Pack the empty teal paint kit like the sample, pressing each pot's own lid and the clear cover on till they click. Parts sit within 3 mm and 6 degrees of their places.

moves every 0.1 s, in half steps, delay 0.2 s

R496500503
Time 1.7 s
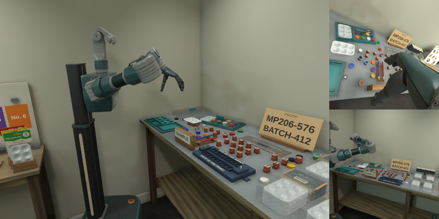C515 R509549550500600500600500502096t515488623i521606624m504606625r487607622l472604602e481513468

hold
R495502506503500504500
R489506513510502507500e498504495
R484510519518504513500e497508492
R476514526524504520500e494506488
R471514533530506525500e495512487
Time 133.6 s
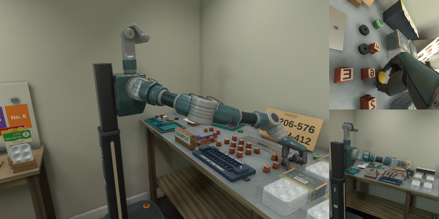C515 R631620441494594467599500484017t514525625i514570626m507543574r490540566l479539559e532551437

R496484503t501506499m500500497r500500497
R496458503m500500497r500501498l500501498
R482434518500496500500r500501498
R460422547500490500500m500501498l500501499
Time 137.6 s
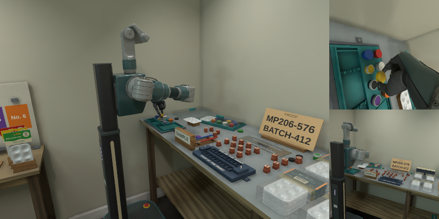C515 R487607626530594486538501593016t514526624i515569626m507544567r490542559l478540554e527560558

Rt501505499i501495499
Rr500500501l501500501
R500498496500498500500m500500501
Rt500505499
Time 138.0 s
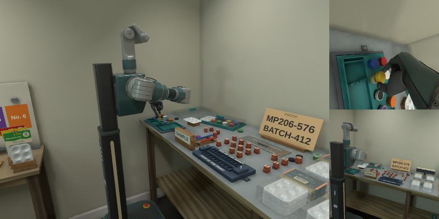C515 R485609629530595487538501593016t514525624i515569626m507544567r490542559l478540554e526561559

hold
R501506498
R507516495e503520490
R508522493e502532486
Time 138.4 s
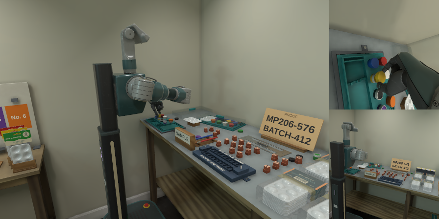C515 R485609628530595487537501593016t514525624i516569626m507544568r490542560l479540555e526561559

R503520495e500534487
R499514497e496522494
hold
hold
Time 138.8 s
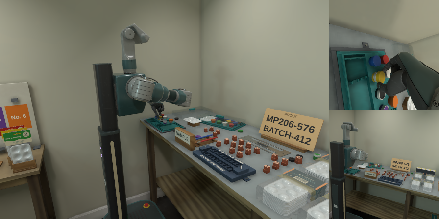C515 R486613628530595487537501593016t514525624i516569626m507544568r490542560l479540555e526566556

hold
R498496499
R498488499
R496486498t502506499i500494498
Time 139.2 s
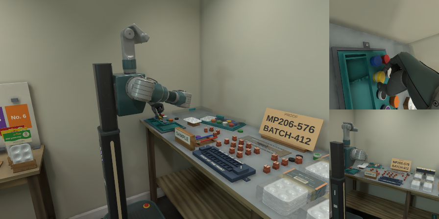C515 R486613628530595487537501593017t514525624i516569626m507544568r490542560l479540555e526566556

R492486498t502505499i500495499
R492494498
R496502498t500506499
R499508497t500505499
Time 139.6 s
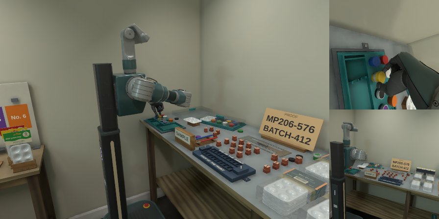C515 R485611628530595487537501593017t515525624i515569626m507544568r490542560l479540555e526565557

R500508500
R498506499
R498502499
hold
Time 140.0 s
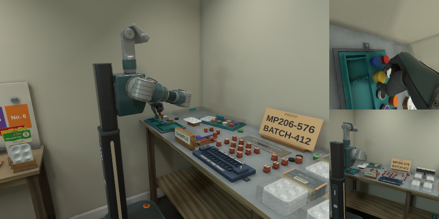C515 R485612628530595487537501593016t515525624i515569626m507544568r490542560l479540555e526566557

hold
hold
hold
R500500496
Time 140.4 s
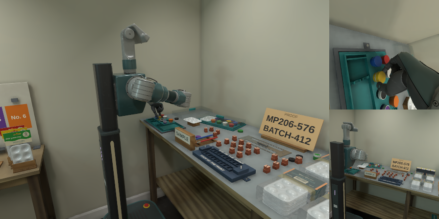C515 R485612628530595487537501593016t515525624i515569626m507544568r490542560l479540555e526566557

hold
hold
hold
R498500499
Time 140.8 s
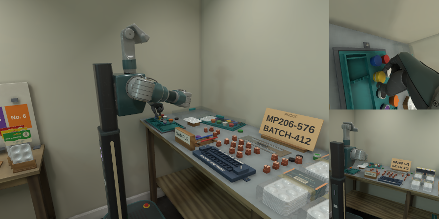C515 R485612627530595487537501593016t515525624i515569626m507544568r490542560l479540555e526566557

hold
R500500500
R502500501
hold
hold
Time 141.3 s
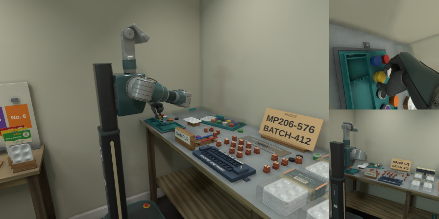C515 R485613627530595487537501593016t515525624i515569626m507544568r490542560l479540555e526566557

hold
R500502500
R500504500
R499504497
R499504497
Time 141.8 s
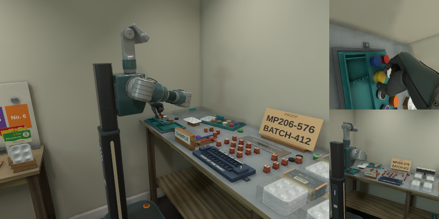C515 R486613628530595487537501593016t515525624i515569626m507544568r490542560l479540555e526566557

hold
hold
hold
Rt499502500i500497500
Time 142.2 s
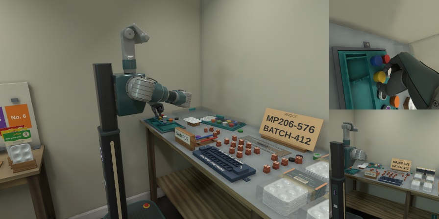C515 R486613628530595487537501593017t515525624i515569626m507544568r490542560l479540555e526566557

Rt501500500i500499500
Rt500499500i500501500
Rt500499500i500502500
Rt500498500i500503500
Rt500497500i500503500
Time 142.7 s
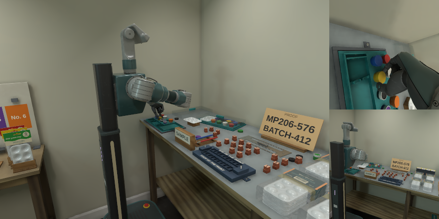C515 R486614628530595487537501593019t515523625i515571626m507544568r490542560l479540555e526566557

Rt500496500i500503500m500500502r500500501l500500501
Ri500501500m500500504r500500502l500499502
Rt500499500m500500505l500499504
Rr500500502l501499503
R503488499502500501500m499500502r500500502l500500502
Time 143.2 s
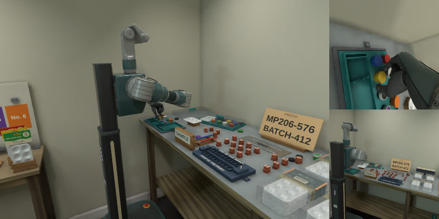C515 R486614628530595487537501593024t515520625i515574626m507544572r490542562l478539557e526566557

R508468502504498502500r500500502l500500501e509492495
R531458506504492506500m500500501l500500501e529488476
R564468515506484516500r500499501e554492448
R592484522508478524500r500499501e567496425
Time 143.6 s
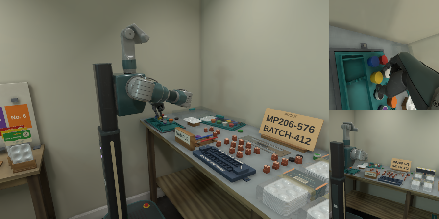C515 R488609629528595489535500594024t515520625i515574626m506544574r490542564l478539559e529565555

R602494524509476527500e566486423
R602496524508474526500r500499501e556476429
R597500524506476525500
R583508522505480522500
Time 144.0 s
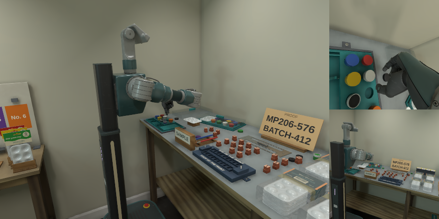C515 R507607634513599497519501598024t515520625i515574626m506544574r490540565l478539559e541562541

R561518516505486518500
R535518510504490511500
hold
R500504500
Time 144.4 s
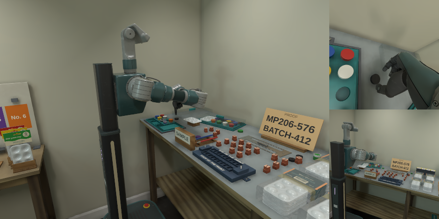C515 R520610638500600500508500600024t515520625i515574626m506544574r490540566l478539559e545562535

hold
hold
hold
hold
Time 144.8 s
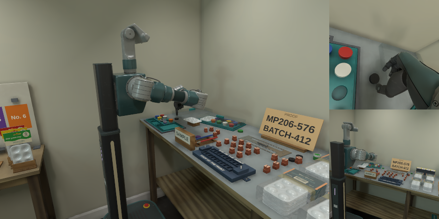C515 R520610638499600500507500600024t515520625i515574626m506544574r490540566l478539559e545563534

R496500500
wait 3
R496524503498500499500
R496546505
R494554504
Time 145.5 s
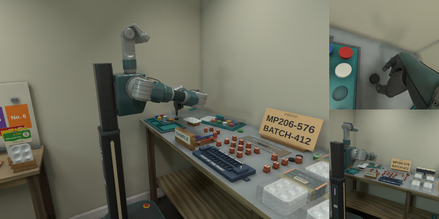C515 R520611638500600500507500600024t515520625i515574626m506544574r490540566l478539559e544563535

R497540501
R498522499
hold
hold
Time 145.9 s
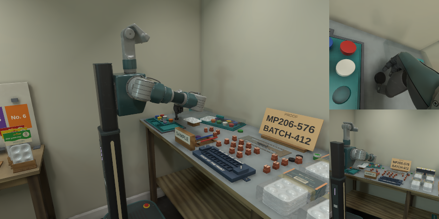C515 R520620639500600499507501600024t515520625i515574626m506544574r490540566l478539559e543567535

Rt500506500i500493500
hold
Rt500505500i500492500
Rt500501500i500495499
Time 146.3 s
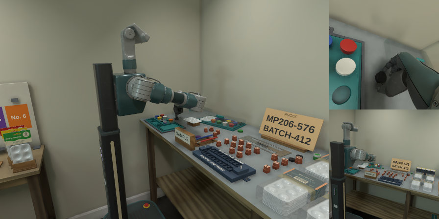C515 R520620639500600500507500600018t515524625i515571626m506544574r490540566l478539559e543567535

Rt500505499i501491498m500500499r500501499l501500499
Rt500506498m500500497r500500497l501500497
R499490497t500507498
R496468498m500500497r500500497l500500497
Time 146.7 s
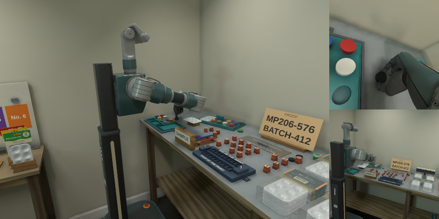C515 R520620639500600500507500600017t515525624i515569626m507544573r490540565l479539558e543567535

R488444492498506499500m500500497r500500497
R473434483498518499500t501506499m500500497l500501498
R455444469500526500500
R440464458500532500500m500500498r500501498l500501499e501502498
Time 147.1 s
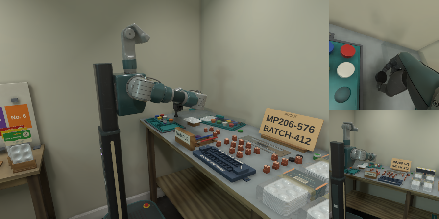C515 R518611637500600499512501599016t515525624i515568626m507544569r490540561l479539555e544563535

R430486451498534499500
R427496449498536499500
R427502449498536499500
R427502449499534502500
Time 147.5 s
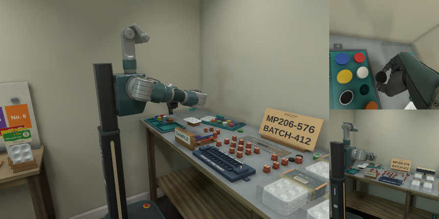C515 R505606627500600499536501593016t515525624i515568626m507544567r490541559l478540554e544564536

R435506455499530502500e477522525
R448510464498522499500e480524519
R467510477498512499500e481518516
hold
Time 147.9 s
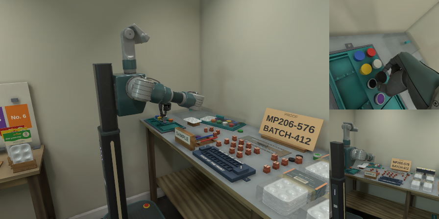C515 R493607618500600500554501584016t515525624i515568626m507544567r490541559l478540554e540568540

hold
hold
R497500501500500500500
R498502499
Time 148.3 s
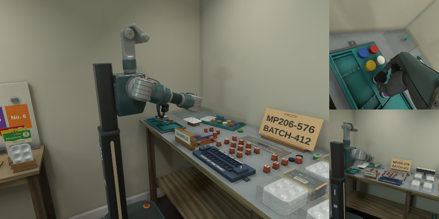C515 R491608617500600499556501583016t515525624i515568626m507544567r490541559l478540554e539569541

R499514497
R502526496
R501528498
R498522499501500498500
R498512499
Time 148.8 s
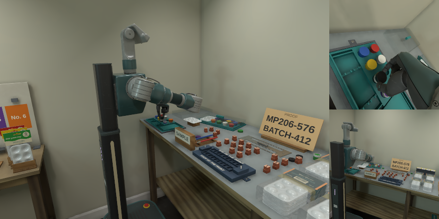C515 R491611616500600499556501583016t515525624i515568626m507544567r490541559l478540554e539570540

hold
R498500499
hold
Rt500505499i501495499r500501500
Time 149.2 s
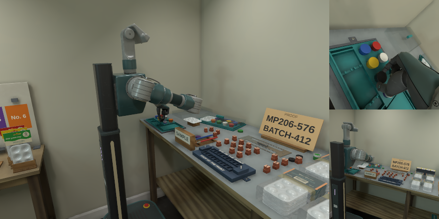C515 R491613616500600499556500583016t515525624i515568626m507544567r490541559l478540554e539571539

Rt500502500i500498500
Rt500499500i500501500r500499500
Rt500499500i500501500r500499500
Rt500498500i500502500
Rt500498500i500502500
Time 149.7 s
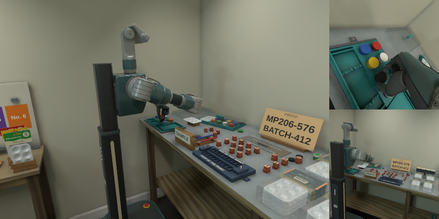C515 R491613616500600499556500583019t515523624i515570626m507544567r490540559l478540554e539571539

Rt500496500i500504500
Rt500498500m500500503r500500502l500500502
Rm500500505r500499503
Rm500500506
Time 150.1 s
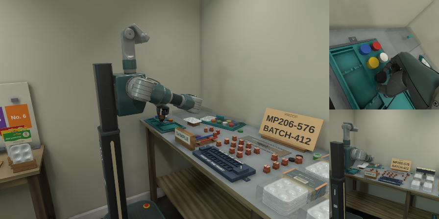C515 R491613616500600499556500583024t515520624i515574626m507544567r490540560l478540554e539571539

R498496499r500500502l500500502
R502476496r500500502
R507456486500502500500i500499499m499500501r500500502l500500502
R529454454500504500500r500500503l501499502e530484461
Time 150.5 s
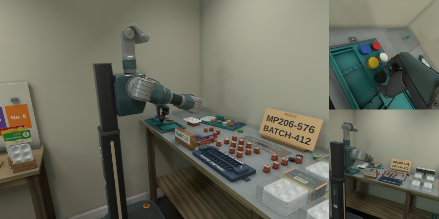C515 R491612616500600499556500583024t515520624i515574626m507544573r490540563l478540557e539570539

R551464420500506500500m500500501l501499502e543492423
R568480400500506500500
R572490392500506500500
R572498392500506500500
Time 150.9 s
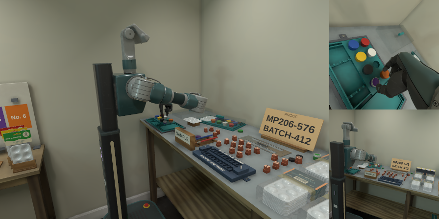C515 R501604603500600500559500581023t515520624i515574625m506544574r490540566l479539559e547567526

R572500392500508500500e528490354
R572500392498508499500e515490348
R572500392498508499500
R571500394500506500500
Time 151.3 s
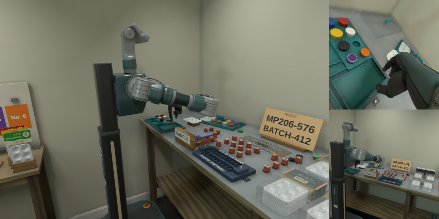C515 R516604581500600500563500578023t515520624i515574625m506544574r490540566l479539560e553565497

R571500394500506500500
R572502392498508499500
R571504394498508499500
R568510400500508500500
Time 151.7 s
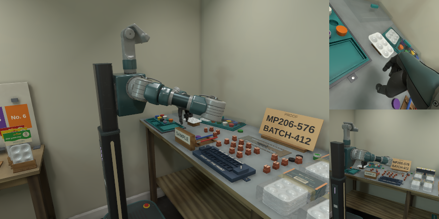C515 R532604559500600500567500575023t515520624i515574625m506544574r490540566l479539560e549559464

R561516409500506500500t500499500
R545524433
R526528459
R510520483500502500500
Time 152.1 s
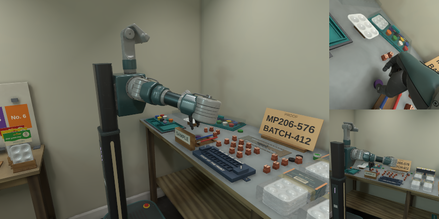C515 R544608540500600500569500572024t515520624i515574625m506544574r490540566l479539560e535552440

R503508495
hold
hold
hold
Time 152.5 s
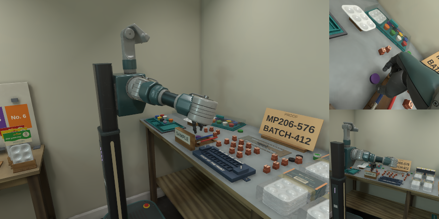C515 R546610538500600500570500571024t515520624i515574625m506544574r490540566l479539560e533552438

hold
R498498504
R497498505
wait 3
R497514501498500499500
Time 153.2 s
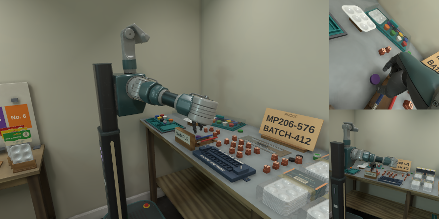C515 R546610539500600500570500571024t515520624i515574625m506544574r490540566l479539560e533552438

R499530502
R499540502
R499540502
R497532501500498500500
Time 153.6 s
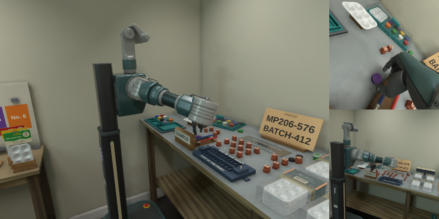C515 R546615539500600499570500571024t515520624i515574625m506544574r490540566l479539560e534554439

R497524501
R498512499
hold
hold
